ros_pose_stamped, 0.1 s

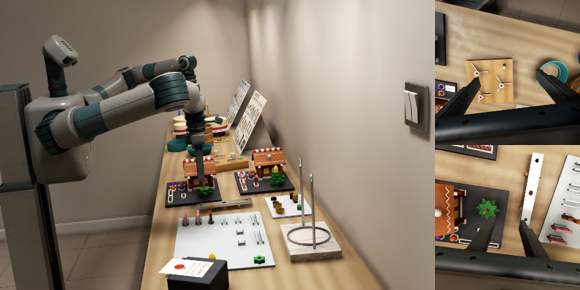R 530 -106 115, 0 0 -100, -5 -100 0, 55. L 553 451 226, 0 0 -100, -28 96 0, 128. Base. Camera 411 -1873 643, 10 97 -23, 99 -13 -8
right_pose: {position: {x: 0.5300, y: -0.1062, z: 0.1147}, orientation: {x: 1.000, y: -0.025, z: 0.002, w: 0.000}}
right_gripper: {position: 0.0547}
left_pose: {position: {x: 0.5529, y: 0.4508, z: 0.2256}, orientation: {x: 0.140, y: -0.990, z: 0.002, w: 0.001}}
left_gripper: {position: 0.1280}
base: {forward: 0.0000, left: 0.0000, turn_left: 0.000}

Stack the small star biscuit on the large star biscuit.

right_pose: {position: {x: 0.5167, y: -0.1723, z: 0.1246}, orientation: {x: 1.000, y: -0.025, z: 0.000, w: 0.002}}
left_pose: {position: {x: 0.5529, y: 0.4505, z: 0.2258}, orientation: {x: 0.140, y: -0.990, z: 0.001, w: 0.001}}
base: {forward: 0.0000, left: 0.0001, turn_left: 0.001}
